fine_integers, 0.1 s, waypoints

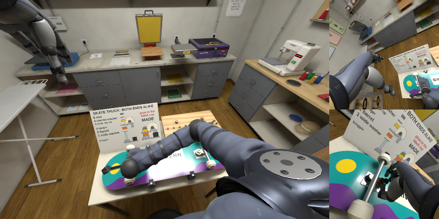R 435 -18 960, 0 0 -100, 95 -31 0, 15, tips 17 25 107, 17 68 108, 7 44 74, -10 42 63, -21 38 57. L 468 48 1504, 0 0 -100, -100 0 0, 96, tips 15 12 123, 21 -106 124, 4 -106 125, -13 -107 122, -28 -104 102. Base. Camera 123 -38 1628, 64 -33 -70, -46 -89 0
43459,-1794,95955,25368,18505,-34,1545,1696,2541,10663,1711,6788,10775,667,4384,7369,-1030,4170,6323,-2136,3803,5746,46801,4797,150418,22221,-22192,-3,9600,1506,1199,12309,2108,-10564,12424,399,-10618,12530,-1252,-10690,12154,-2813,-10437,10222,0,0,0

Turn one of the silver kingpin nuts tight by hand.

43456,-952,95915,25307,18600,-31,1575,1702,2534,10664,1713,6866,10766,668,4361,7311,-1033,4135,6413,-2043,3834,5882,46826,4912,150367,22220,-22186,-1,9600,1505,1199,12308,2108,-10564,12424,399,-10618,12530,-1252,-10690,12154,-2813,-10437,10222,-37,-2,-11
